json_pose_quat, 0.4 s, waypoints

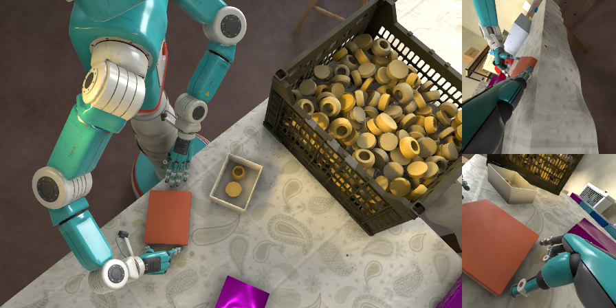R 103 -377 20, 0 42 -91, 100 4 2, 46, tips 10 -7 81, 10 69 82, 4 29 49, -7 26 44, -14 26 39. L 108 -157 -9, -3 -17 -99, 22 96 -17, 20, tips 36 -68 49, 18 -95 64, 2 -101 67, -12 -96 64, -27 -82 55. Camera 265 -454 929, -3 33 -94, 100 8 0
{"right": {"position": [0.103, -0.377, 0.020], "rotation": [0.149, -0.676, -0.704, -0.157], "gripper": 0.046, "thumb": [0.010, -0.007, 0.081], "index": [0.010, 0.069, 0.082], "middle": [0.004, 0.029, 0.049], "ring": [-0.007, 0.026, 0.044], "little": [-0.014, 0.026, 0.039]}, "left": {"position": [0.108, -0.157, -0.009], "rotation": [0.004, -0.114, -0.990, 0.085], "gripper": 0.020, "thumb": [0.036, -0.068, 0.049], "index": [0.018, -0.095, 0.064], "middle": [0.002, -0.101, 0.067], "ring": [-0.012, -0.096, 0.064], "little": [-0.027, -0.082, 0.055]}}

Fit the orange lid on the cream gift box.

{"right": {"position": [0.103, -0.371, 0.011], "rotation": [0.148, -0.677, -0.704, -0.157], "thumb": [0.010, -0.008, 0.082], "ring": [-0.007, 0.027, 0.043]}, "left": {"position": [0.109, -0.164, -0.017], "little": [-0.026, -0.082, 0.055]}}
